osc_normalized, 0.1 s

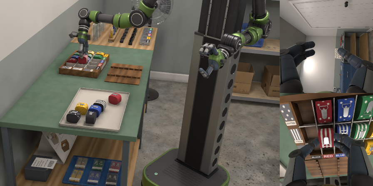R 305 -658 89, -2 -1 -100, -84 -54 2, 33, tips 0 -25 145, 12 25 146, -12 25 147. L 441 220 349, 99 -6 16, 17 11 -98, 55, tips 0 37 135, 12 -35 135, -12 -36 136. Base. Camera 1642 870 845, -70 -56 -44, -65 76 7

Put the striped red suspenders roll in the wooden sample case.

[0.000, -0.001, -0.027, 0.000, 0.000, 0.000, 0.70, 0.000, 0.000, 0.000, 0.000, 0.000, 0.000, 0.000, 0.000, 0.000, 0.000, 0.000, 0.000, 0.000, 0.000, 0.000, 0.12, 0.000, 0.000, 0.000, 0.000, 0.000, 0.000, 0.000, 0.000, 0.000, 0.000, 0.000, 0.000]
